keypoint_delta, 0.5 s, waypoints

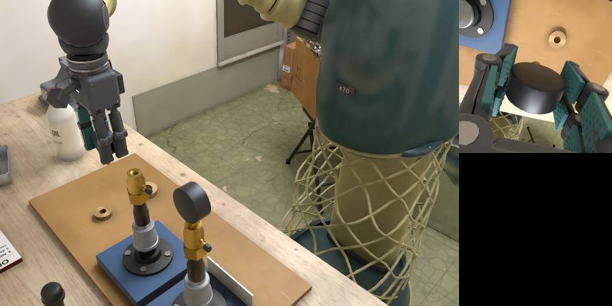R -229 411 635, 0 100 1, -67 -1 74, 49. Base. Camera 620, 0 56 83, 100 0 0

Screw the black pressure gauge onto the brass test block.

R560406430493499507508500494 B500500500
